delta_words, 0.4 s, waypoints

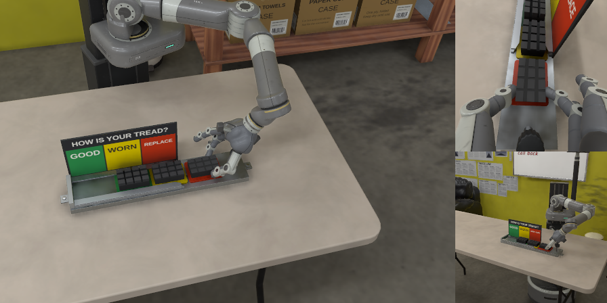R 19 1252 1116, -59 80 -12, -27 -5 96, 50, tips 0 -39 176, 30 95 177, 0 35 178, -30 95 176. Base. Camera 1301, 4 73 68, 100 -5 0

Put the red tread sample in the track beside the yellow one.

R left 29 near 8 close 15t500520495i500500500m500471491r500500500 B500500500
